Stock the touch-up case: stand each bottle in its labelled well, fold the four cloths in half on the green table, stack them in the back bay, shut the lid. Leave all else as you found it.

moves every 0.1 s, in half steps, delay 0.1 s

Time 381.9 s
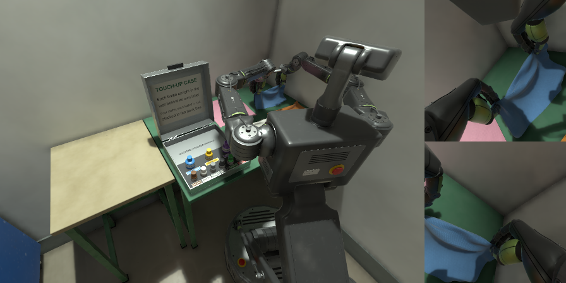C542 R605652551507600502461501592000t516545622i521558625m504557625r488554622l473556609e654610464 L565652527500600499515499401002t516456622i521442625m504436624r488442621l473440609e513602450

R487518517512500503500 L485520519512500501500
R487520517510500503500 L485520517512498501500
R487522515510500505500 L485522515512498501500
R487524515512500505500e494512500 L487524515512500503500
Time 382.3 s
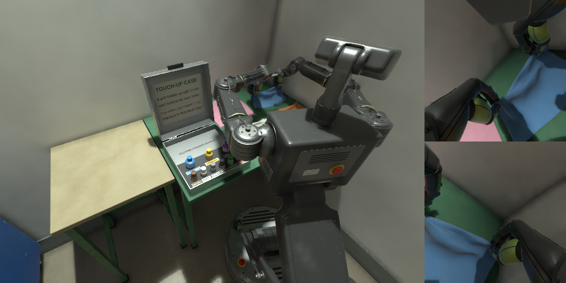C542 R602656556503599510461492592000t516545622i521558625m504557625r488554622l473556609e652613465 L563657532499600508515508402002t516456622i521442625m504436624r488442621l473440609e511605450

R489524515512502505500e494514500 L487524515512500503500e496512502
R489522513510502505500 L489524513512500501500
R491524511510500505500 L489524513512500501500
R491524509510500503500 L491526511510500501500
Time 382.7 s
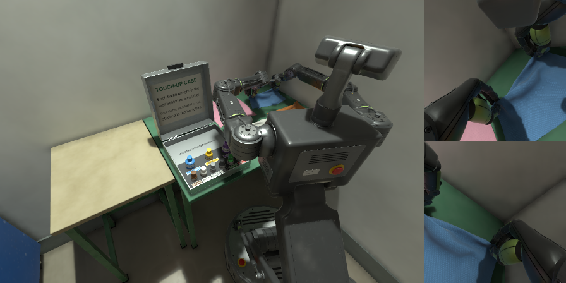C542 R600662560500598518462483591000t516545622i521558625m504557625r488554622l473556609e651617465 L560663536497599517515517403002t516456622i521442625m504436624r488442621l473440609e510608450

R492522507510500503500 L492522507510500501500
R494510502 L494512502
hold
hold
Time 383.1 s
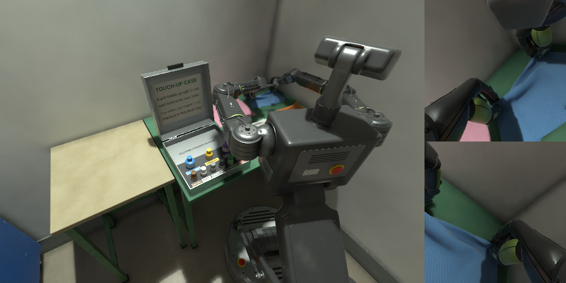C542 R599666562498597523463478590000t516545622i521558625m504557625r488554622l473556609e651621464 L559667538497597522515522404002t516456622i521442625m504436624r488442621l473440609e509612450

hold
R500496498504500502500t500504499 L500494500504500500500
R500494498508500503500t500503499i500496499 L500492502506500502500
R500494500510500503500t499500500i500497499m500501500r500501500l500502500 L498494502508500501500t500499500i499504499
R498492500510500505500t499492501i500501500m500504500r500506500l500506500 L498492502508500501500
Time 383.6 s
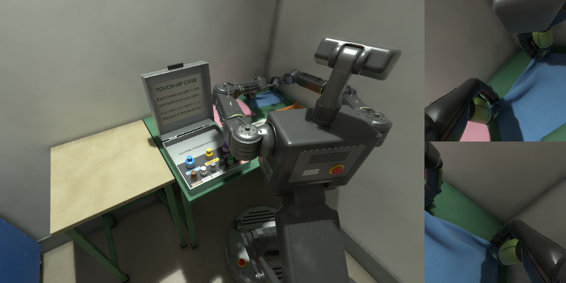C542 R599666562497596526463474589000t516544622i521558625m504557625r488554622l473556609e652621464 L559666538496597524515525404002t516456622i521442625m504436624r488442621l473440609e509612450

R498492500510500505500t499487502i500504501m500506501r500508500l500508500 L496494504508500501500t500502500i500502499r500499500l500499500
R498494498510500503500t500486502i500506501m500506501r500509500l500508500 L498492504508500501500t500510502i500496500m500499501r500495500l500495500
R498496500510500503500t500490501i500507500m500505500r500507500l500507500 L498492504508500501500t500515503i500493501r500493500l500493500
R498494500510500505500t500494500i500505500m500504500r500505500l500506500 L496492504508500501500t500515502i500491501m500497501r500492500l500492500
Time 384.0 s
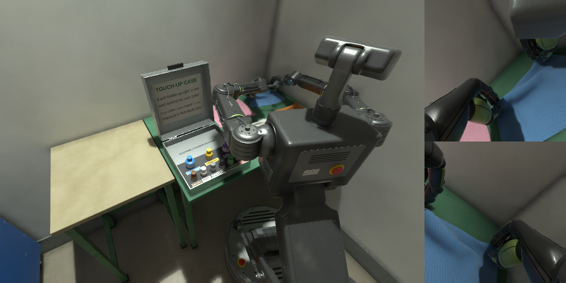C542 R598665563494594534464466587013t515533624i521561626m504562625r488562622l472563609e655623463 L559665540495595530514531406005t515459622i521442624m504436625r488441621l473438609e509612450

R498492500510500505500t500495500i500505500m500505500r500505500l500506500 L496494504508500501500t500511501i500493501m500497500r500493500l500493500
R498492498510500503500t500495500i500505500m500505500r500505500l500505500 L498494502508500501500
R498494498510500503500t500495500i500505500m500505500r500505500l500505500 L498492502508500501500t500505500i500495500m500496500r500495500l500495500
R498494500508500505500t500495500i500504500m500504500r500504500l500504500 L498492504508500499500t500504500i500496500m500496500
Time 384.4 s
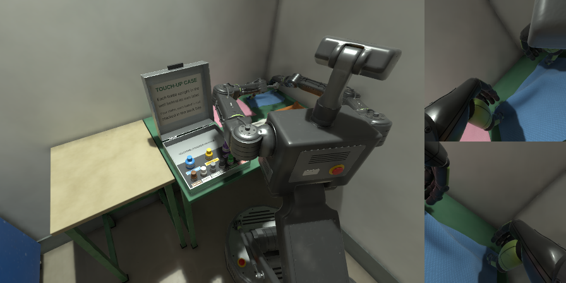C542 R598664563491591541465459584027t515526624i521568625m504568625r488568622l472571609e657625462 L559664541494593536514536408026t515474624i521433626m504432625r488432621l473430609e509612450

R498498498506500504500 L498494504506500500500i500496500r500497500l500497500
R500504496504500502500 L496496502t500502500
R500506496 L496496500502500500500
R500506496502500500500 L496496500m500499500
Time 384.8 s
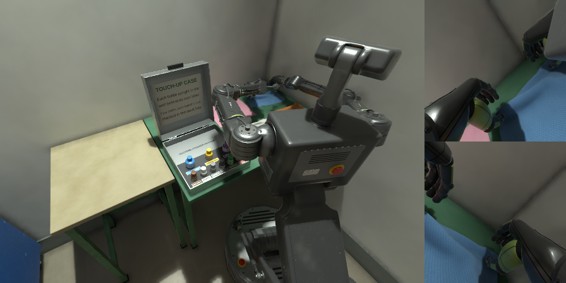C542 R598664564488588545466453582035t515522624i521572625m504572625r488572622l472574609e658628461 L558663543494592540514540409034t515478624i521428626m504429625r488428622l473426609e509613450

R498506498 L496496502
R496504502
R492502507 L498496500
R491500509 L496496502
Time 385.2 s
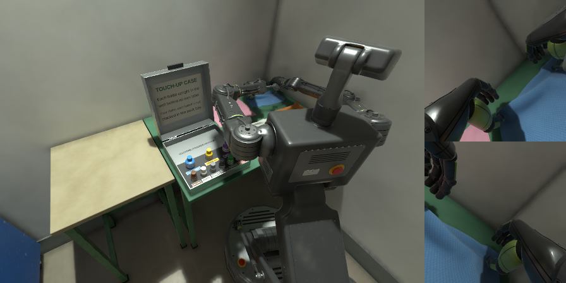C542 R598666564488588546466453581035t515522624i521572625m504572625r488572622l472574609e657629461 L558663544494591540514541410035t515478624i521428626m504428625r488428622l473426609e509613450

R491500511 L496496502
R491500513e477490508 L496496502
R491500513
R491500513 L496496502
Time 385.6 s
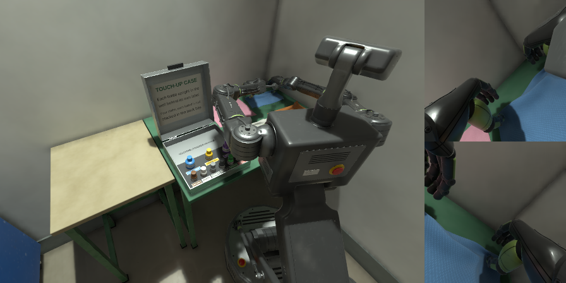C542 R596666567488588546466453581035t515522624i521572625m504572625r488572622l472574609e654627462 L557663544494591540514541410035t515478624i521428626m504428625r488428622l473426609e509613450

R489500511t501499501
R491500511 L496496500
R491502511 L496496502
R491502513 L496496502
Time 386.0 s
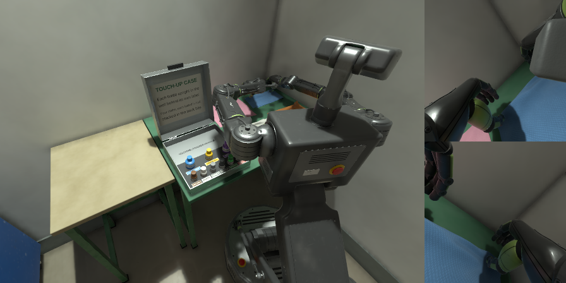C542 R594665570488588546466453581035t514522624i521572625m504572625r488572622l472574609e649626464 L557662545494591540514541410035t515478624i521428626m504428625r488428622l473426609e509613450

R489502513 L498496502
R491502511
R494502506 L498498500
hold
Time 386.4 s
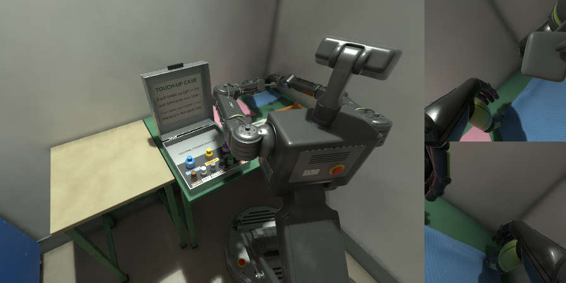C542 R592665573488588546466453581035t515522625i521572625m504572625r488572622l472574609e643625465 L556662546494591540514541410035t515478624i521428626m504428625r488428622l473426609e510613450

hold
Rt502500500
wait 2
Rt502500499
L498498500
hold
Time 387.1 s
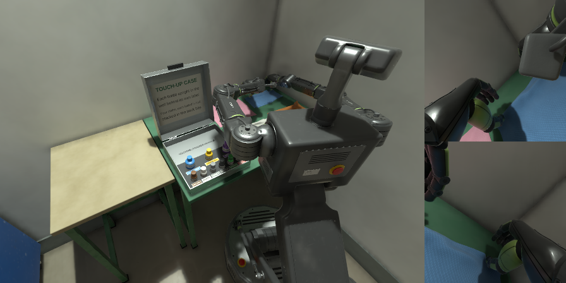C542 R592665573488588546466453581036t515521624i521572625m504572625r488572622l472574609e642625465 L556662546494591540514541410035t515478624i521428626m504428625r488428622l473426609e510613450

Rt501500500
hold
Rt501500501
R500494496 L500492496e504488502
R500484494 L500482494e498486500
R501470492 L499472492e496484500
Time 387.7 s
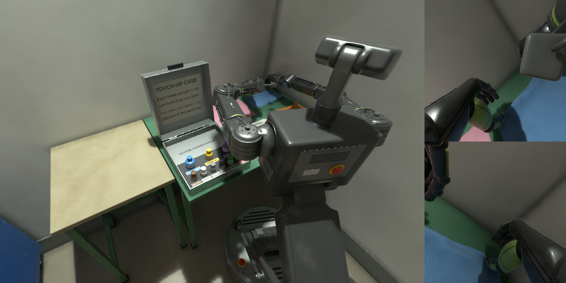C542 R592665573488588546466453581036t515521624i521572625m504572625r488572622l472574609e642624465 L556662546494591540514540410035t515478624i521428626m504428625r488428622l473426609e510612450

R503460488t499500500 L497468488
R503452488500500500500t499499500i500502500m500502500r500502500l500502500 L497460490500500500500t500502500i500498500m500498500r500498500l500498500
R503472484494498498500 L495476488496498500500
R501474486492498499500t500496500i500505500m500505500r500504500l500504500 L495478492494498500500t500505500i500496500m500496500r500496500l500496500
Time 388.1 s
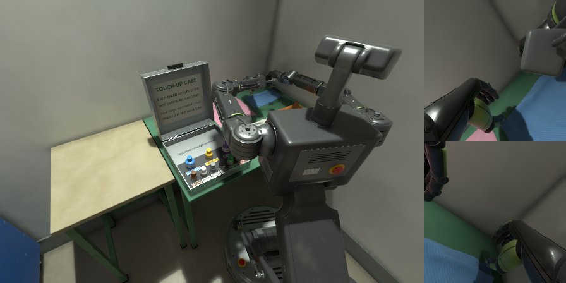C542 R593658572488588546466453582036t515521625i521572625m504572625r488573622l472575609e647622465 L556655544494591540514540410036t515478624i521428626m504427625r488427622l473425609e508608450

R503478486492496497500t500496500 L495482492492500501500
R503480482490496497500t500494500i500505500m500505500r500505500l500505500 L495484490490500501500t500505500i500495500m500495500r500495500l500495500
R502478480490496497500 L495484490490498501500t500504500l500496500
R500478480490496497500t500495500i500505500m500505500r500506500l500504500 L497482490492498501500t500505500i500495500m500495500r500495500l500495500
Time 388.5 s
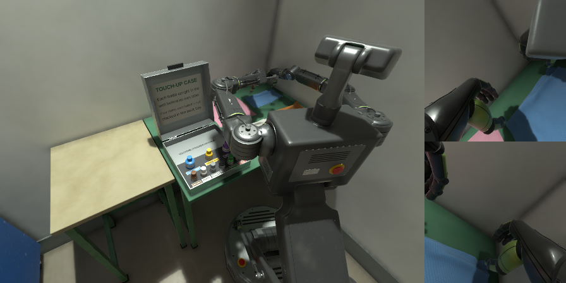C542 R594654569489591539463460584045t515517625i521577625m504577625r488577622l472579609e649618465 L555652543493594534514535407045t515483624i521423626m504423625r488423622l473421609e507605449

R503480482490496497500r500504500l500504500 L495484490492500501500r500496500
R503480482490496497500t500495500i500505500m500505500r500505500l500505500 L495484490492500501500t500505500i500495500m500495500r500495500l500495500
R503482482490496497500 L493484490492498501500r500496500
R500480480490496497500t500494500i500505500m500505500r500505500l501504500 L495484490490498501500t500506500i500495500m500495500r500495500l500496500
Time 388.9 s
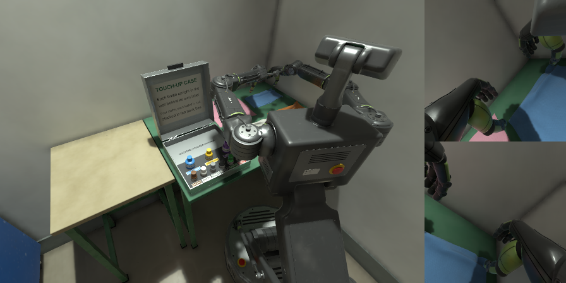C542 R594650565490594532460467585055t515512625i521582625m504582625r488583622l472585609e651614465 L554649541492596528515529406055t515488624i521418626m504418625r488418622l472416609e507603449

R502480480490496497500t500496500 L495484490490498501500l500497500
R503480482490496497500t500495500i500505500m500505500r500505500l501502500 L495484490492498501500t500506500i500495500m500495500r500495500l501498500
R503480482490496497500l500501500 L493484490492500499500l500497499
R501480482490496499500t500495500i500505500m500505500r500505500l499505498 L493482490492500501500t500505500i500495500m500495500r500495500l500495498
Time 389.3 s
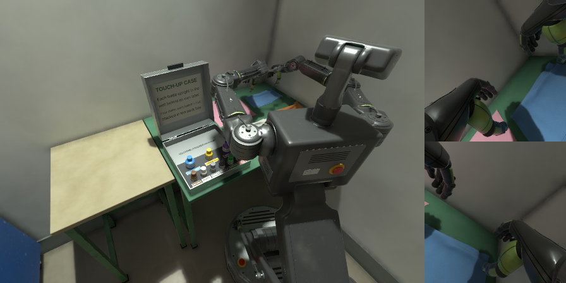C542 R595647561491597524457475587066t515507625i521587626m504587625r488588622l473589609e652612465 L554646539491597522516523404066t515494624i521413626m504413625r488412622l472411609e508600449

R503480482490496497500m500504500 L493482490492498501500r500496500
R503482482490496497500t500495500i500505500m500505500r500505500l500506498 L495484490492498501500t500505500i500495500m500495500r500495500l500494498
R501482482490496499500t500496500 L495486490492498501500
R501484486492498499500 L497488492494500500500
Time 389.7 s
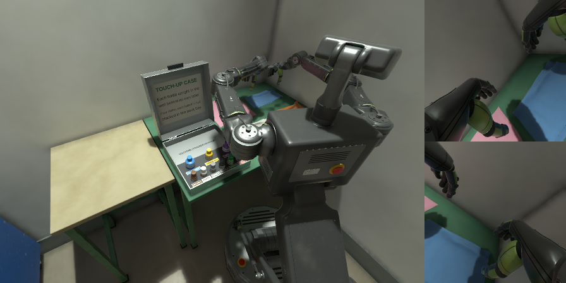C542 R596643557493598516453483587076t515502625i521592626m504592625r488593622l472594607e652609465 L552643538491598515517517403076t515499624i521408626m504408625r488407622l473407608e508598449

hold
L498496496
hold
hold
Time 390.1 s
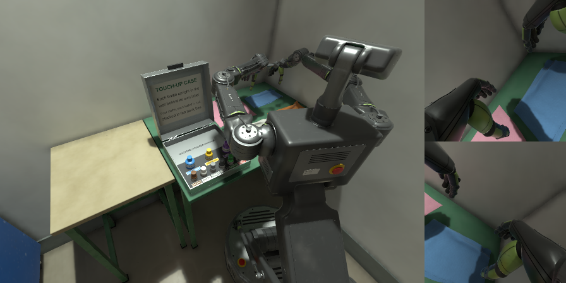C542 R596641556493599512453486587081t515499625i521594626m504594625r488595622l472596607e651608465 L552641537490599513517514402081t515501624i521406626m504406625r488405622l472404606e509597449

B499499504
B494497516
B488494533
B482491548
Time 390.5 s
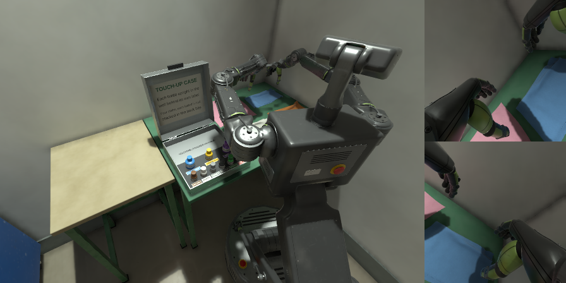C542 R591642555492599511450486585081t515499625i521594626m504594625r488595622l472596607e650608465 L548642535490599512520514403081t515501624i521406626m504405625r488405622l472404606e508597447

B478489559
B476488565
B477488565
L500502500 B479489560
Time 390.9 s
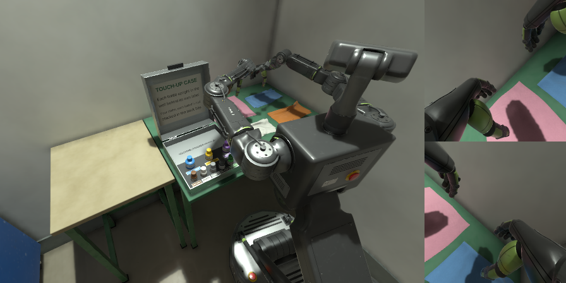C542 R564641544491599510435486575081t515499625i521594626m504594625r488595622l472596607e639607468 L525641516488599511538514408081t515501624i521406626m504405625r488405622l472404606e501597425

B482490551
B486493539
B492496522
hold
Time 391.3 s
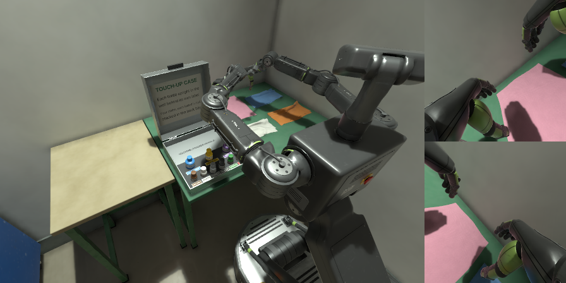C542 R544641533489599509425486565081t515499625i521594626m504594625r488595622l472596607e628608468 L509641500487599509550514415081t515501624i521406626m504405625r488405622l472404606e500598404

hold
hold
hold
hold
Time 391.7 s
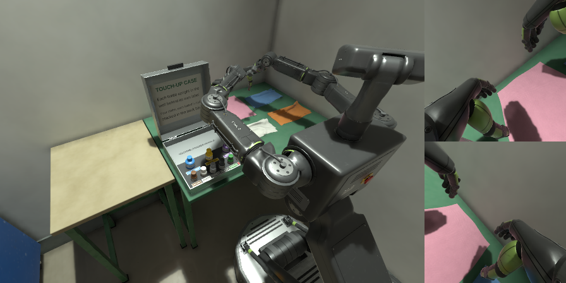C542 R543642534489599509425486565081t515499625i521594626m504594625r488595622l472596607e627608468 L509642501487599508550514415081t515501624i521406626m504405625r488405622l472404606e500598403

hold
hold
hold
hold
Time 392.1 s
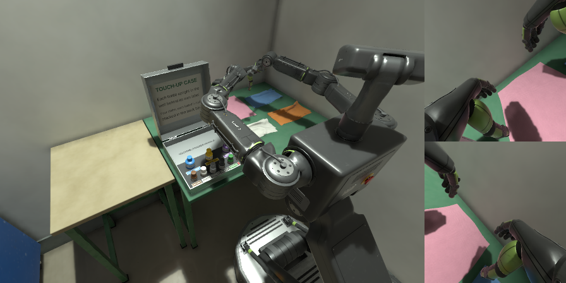C542 R544641533489599509425486565081t515499625i521594626m504594625r488595622l472596607e627608468 L509641500487599509550514415081t515501624i521406626m504405625r488405622l472404606e499597403

hold
R499510490498500498500 L494510498498500498500
R499524486496500496500 L488524499496500496500
R497536482496500494500 L484538501494500496500
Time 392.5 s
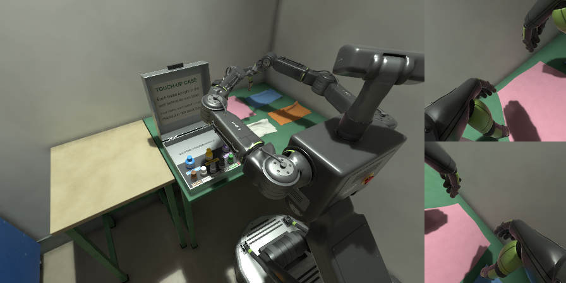C542 R544643532490599507425488565081t515499625i521594626m504594625r488595622l472596607e627608468 L508643500487599507551513415081t515501624i521406626m504405625r488405622l472404606e500598403

R494542476493500492500 L478546504494500496500
R494546474493498492500 L478550504492500495500
R494548476493498492500 L480550502492500495500
R496546478493500492500 L482546501494500494500
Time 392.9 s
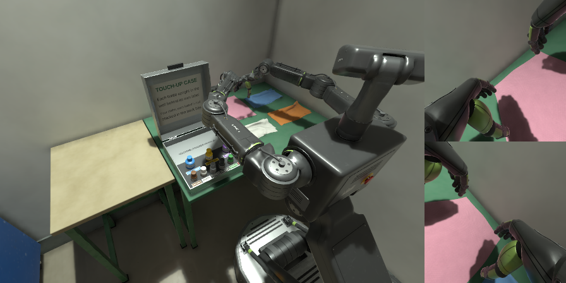C542 R543654528495600503424495565081t515499625i521594626m504594625r488595622l472596607e626612468 L504654501491600501551505414081t515501624i521406626m504405625r488405622l472404606e501604404

R496544480494500494500 L482544501494500494500
R499538486496500496500 L488540499
R499532492 L496532498
R500526496 L498526498
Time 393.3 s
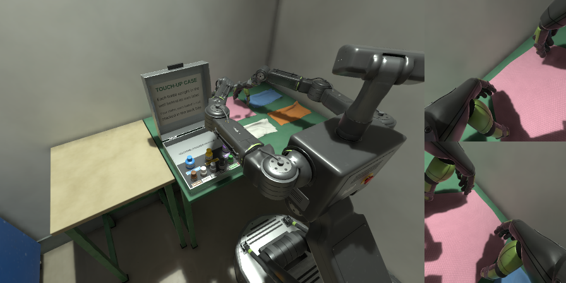C542 R542663525499600499424500565081t515499625i521594626m504594625r488595622l472596607e625616467 L501664502494600497551501414081t515501624i521406626m504405625r488405622l472404606e503610406

R500522496 L500524498
R500518496 L500518496
R500512496 L500510496
R500506498 L498508498
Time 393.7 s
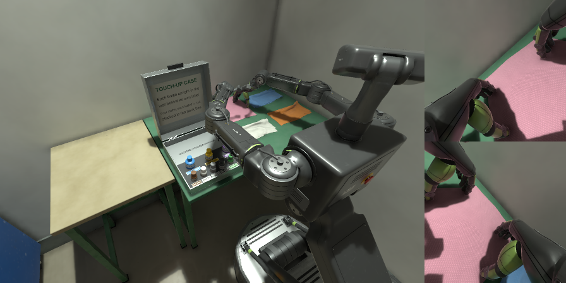C542 R542668525499600499424500565081t515499625i521594626m504594625r488595622l472596607e624619467 L501669502494600497551501414081t515501624i521406626m504405625r488405622l472404606e503613406

R502508498 L500508498e509502507
Re496498500 Le508496503
Lt501499500i500499499
hold
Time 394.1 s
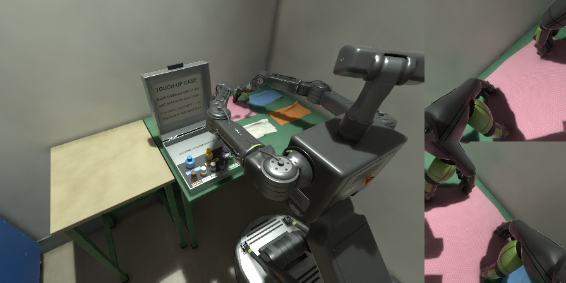C542 R542669525499600499424500565081t515499625i521594626m504595625r488595622l472596607e624619467 L501669502494600498551501414081t514502624i521406626m504406625r488405622l472404606e504612406

hold
Rr500498500l500498501 Lt501498500i500501500r500504500l500503501
Rt500504500i500498500m500498500r500494500l500495502 Lt501493501i500504501m500502500r500507500l500506502
Rt500509501i500496500m500497500 Lt501488501i500507501m500503500
Rt501513501i500494500m500496500 Lt501490501
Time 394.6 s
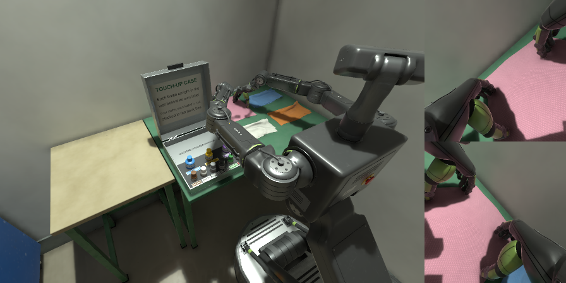C542 R542669525499600499424500565081t515499624i521594626m504594625r488593622l472594607e624618467 L501669502494600498551501414081t514502624i521406625m504406625r488408622l473407607e504612407

Ri500495500m500495500r500498500l500498501 Lt501489501m500503500
Rt501513501 Lt501488501i500507500m500503500r500501500l500502501
Rt500513500i500497500m500494500r500498500l500498501 Lm500503500r500502500
Rr500498500l500498500 Lt501488500m500503500
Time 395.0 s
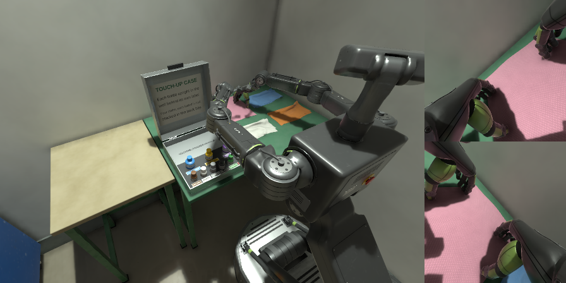C542 R542669525499600499424500565075t515501625i521588626m504593625r488589622l472591609e624618467 L501669502494600498551501414075t514498625i521409625m504408625r488412622l472410609e504612407

Rt501512500i500498500m500495500r500498500l500498500 Lt501488500i500506500m500503500r500502500l500502500
Rt501512500i500497500m500494500r500497500l500497500 Lt501488500r500502500
Ri500497500m500494500r500496500l500497500 Lt501488500i500507500m500503500r500503500l500503500
Rt501512500i500497500m500494500 Lt501488500i500507500m500503500r500503500
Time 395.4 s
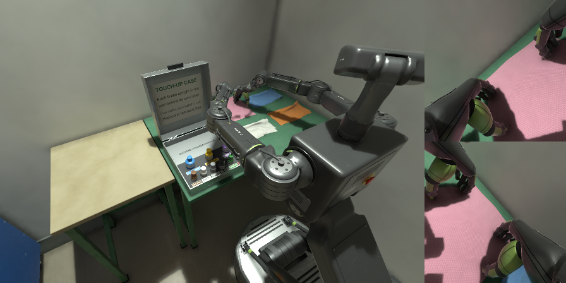C542 R542669525499600499424500565068t515505625i521586626m504590625r488586622l472587609e624618467 L501669502494600497551501414068t514494625i521412625m504412625r488414622l472413609e504612407

Rt501512500i500497500m500494500r500497500l500498500 Lm500503500r500503500l500503500
Rt501512499i500497500r500498500l500498500 Lt501488499i500507500m500503500r500503500
Rt501513499i500497500m500495500r500497500l500498500 Lm500503500l500502500
Rt501513499i500497500m500495500r500497500l500497500 Lt501488499i500507500m500503500r500503500l500502500
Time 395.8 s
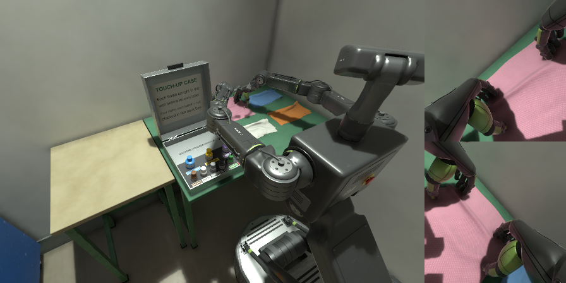C542 R542669525499600498424500565062t515508625i521582626m504586625r488582622l473584609e624618467 L501669502494600497551501414061t514491625i521415625m504415625r488418622l472416609e504612407

Ri500496499m500494500r500496500l500496500 Li500507500m500504500r500504500l500504500
Rt500508500i500497500m500494500r500496500l500496500 Lt501494500r500504500l500504500
Rt500506500m500494500r500496500l500496500 Lt501496500r500504500l500504500
Rt500504500r500497500 Lt501497500l500503500
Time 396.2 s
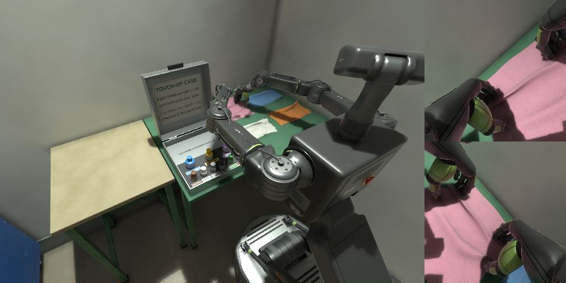C542 R542669525499600499424500565053t515513624i521579625m504583625r488578622l473580609e624618467 L501669502494600498551501414053t514486624i521417625m504419625r488422622l472420609e504612407

Rr500497500l500498500 Lt501498500m500501500r500502500
Rt500503500 Lt501499500i500504500
Rl500499500
Rt500502500i500501500
R502508498 Lt501499500
Rt500501500i500502500m500498500r500503500l500503500 Lt501500500i499502500m500499500r500497500l500497500
Rt500502500i500501500r500506500l500505500 Lt501497500m500501500r500499500l500499500
Rl500505500 Lt501492500i499504500m500502500
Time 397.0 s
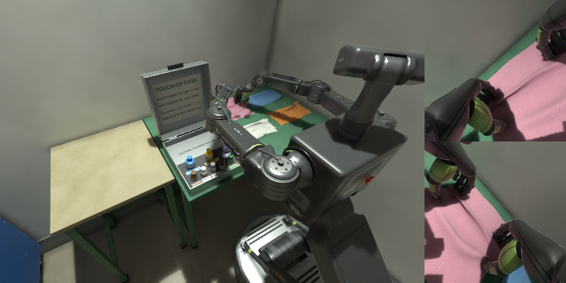C542 R542669525499600499424500565053t515513624i521579625m504581625r488574622l472577609e624618467 L501669502494600498551501414053t514487624i521418625m504420625r488424622l472422609e504612406

Rt501503500 Lt501488499i500506500m500503500r500501500l500501500
Rm500497500 Lt501487499i500507500m500503500r500501500l500501500
Rt501504500i500498500m500499500r500495500l500495500 L498508496i500508500r500502500l500502500
Rt501508500i500496500m500498500 Lt501492499i500508499m500503499r500503500l500503500
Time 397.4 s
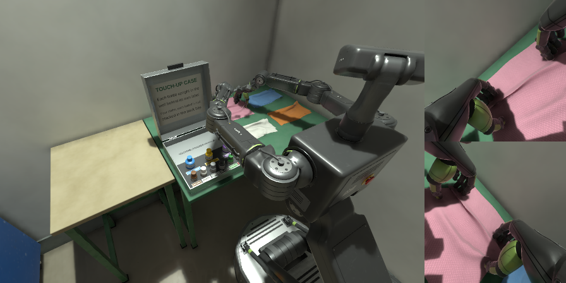C542 R542669525499600499424500565053t515513624i521579625m504581625r488580622l472582609e624618467 L501669502494600498551501414045t515480624i521418625m504423625r488424622l472422609e504612406

Rt501513499i500494499m500497500l500496500 Lt501497500m500503500r500504500l500504500
Rt501514499i500495499 Lt500501501r500504500
Ri500496499m500496499r500499500l500499500 Li499505500l500502500
Rt501511499i500497500m500494500r500498500l500498500 Lt500504500r499500500l501500500
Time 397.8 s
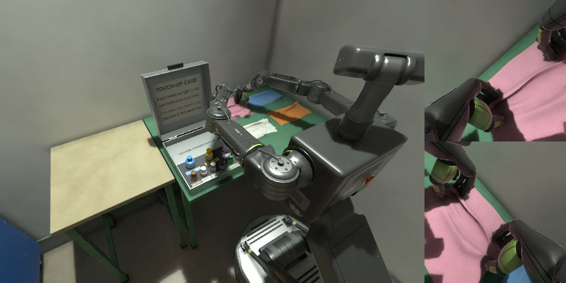C542 R542668525499600499424500565046t515517624i521574625m504581625r488575622l472577609e624618467 L501669502494600498551502414035t515474623i521422625m504426625r488428622l472426609e504612406

Rt501510499i500497500r500497500l500497500 Lt500507501m500499500r500497500l500497500
Rm500496500r500497500l500497500 Lt500509501i500501500m500498500r500495500l500495500
Rt500510499i500497500m500496500r500497500l500497500 Lt500506501i500503500m500499500r500497500l500498500
Rt500507499m500496500r500497500l500497500 Lt500506501
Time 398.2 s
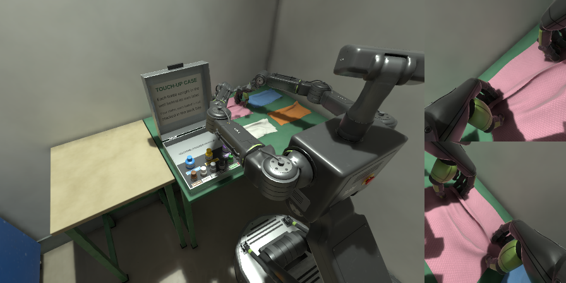C542 R542669525499600499424500565038t516522624i521571625m504577625r488572622l472574609e624618467 L501669502494600498551502414036t515476624i521424625m504425625r488426622l472424609e504612406

Rt500510498i500497500m500496500r500497500l500497500 Lt500501500i500501500r500504500l500505500
Rm500496500r500497500 Lt500496500i500503500m500501500
Rt500507499l500498500 Lt500492499i500505500m500503500
Rt500501500r500498500l500498500 Lt500491498
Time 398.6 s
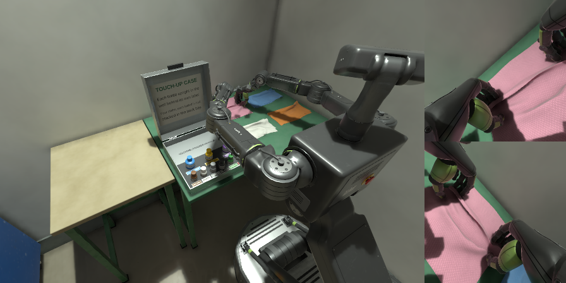C542 R542669525499600499424500565029t515527623i521568625m504575625r488569622l472571609e624618467 L501669502494600498551502414037t515476624i521424625m504425625r488428622l472426609e504612406

Rt500498501i500501500r500498500l500498500 Lt500491498i500506499m500503499r500501500l500501500
Rt500497501 Lt500496499r500503500l500502500
Li499506499
Rt500496501i500501501m500498500r500501500l501500500 Lt500498500m500501500
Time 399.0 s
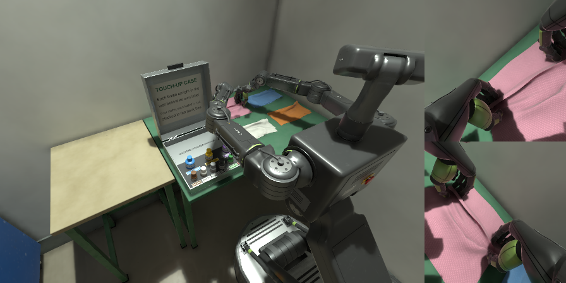C542 R542669525498600499424499565027t516529623i521568625m504573625r488566622l472569609e624618467 L501669502494600499551502414026t515468622i522425625m504429624r488430622l472428609e504612406

Rm500496500r500504500l501503500 Lt500497500i499507500
Rt500500501m500499500r500501500l501500500 Lm500502501l500501500
Rt500505499i500497499m500498500r500499500l500499500 Lm500502500r500501500
Rt500507499i500496499m500497500 Lt500497500i500508499m500503500r500502500l500502500
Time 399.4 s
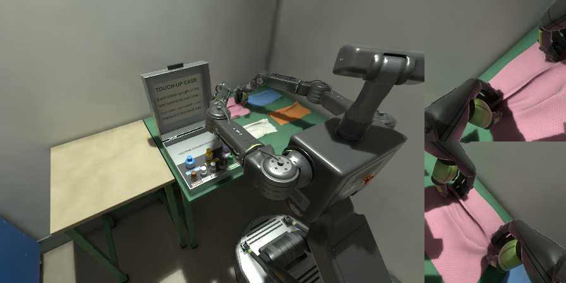C542 R542669525498600499424499565027t516529624i521568625m504573625r488568622l473570609e624618467 L501669503493600499551502414023t516465622i521425626m504430625r488432622l472429609e504612406

Rt500507498i500496499r500498500l500498500 Li500509499l500503500
Rt500507498i500497499m500496499 Lr500502500
Rm500495500r500498500 Lt500498500i500509499m500502500r500502500
Rt500502500i500499500l500499500 Ll501502500
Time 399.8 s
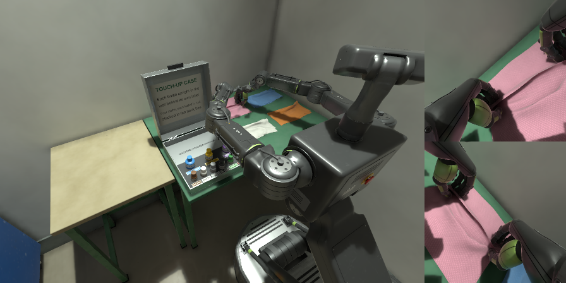C542 R542669525498600499424499565017t516536622i521564624m504573625r488566622l473567609e624618467 L501669503493600499551502414019t516463622i521426626m504432625r488434622l472432609e504612406

Rt500501500i500499500m500496500 Lt500498499i499510498m500502500r500502500
Rt500501500 Lt500497499
Rt500502500i500498500m500495499l500499500 Lm500502500l500501500
Lr500501500
Rr500499500 Li500508499
Rt500502500i500499500m500495500l500499500 Ll500501500
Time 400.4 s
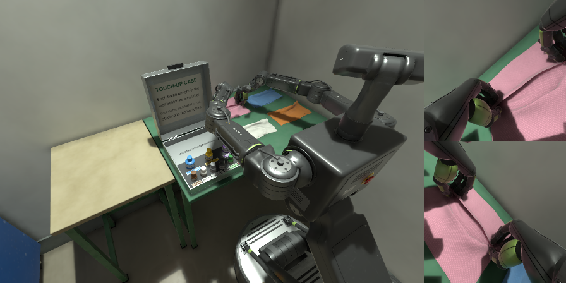C542 R541669525498600500424499565014t516538622i521562624m504572625r488564622l473566609e624618467 L501669503493600499551502414014t516461622i521429625m505435625r488436622l473434609e504612406

Ri500499500m500494500r500498500 Lr500501500
Rl500499500 Lt500498500i500508499m500501500
Rt500502499i500498500l500498500 Ll500501500
Rm500493499r500499500 Li499509499
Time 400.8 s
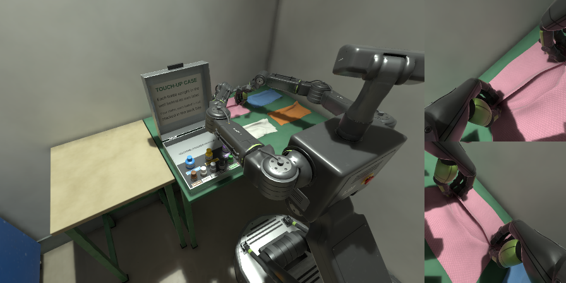C542 R541669525498600500424499565012t516540622i521561624m504572625r488563622l472565609e624618467 L500669503493600499551502414012t515460622i521430625m505436625r488437622l473435609e504612406

Lm500501500r500501500l500501500
Lt501498499l500501500
Rt500501500r500499500 Li500509498m500502500r500502500l500501500
Li500509498l500501500
Rl500499500 Ll500501500
Ri500499500
hold
hold
Rt500501500i500498499m500494499
Rr500499500
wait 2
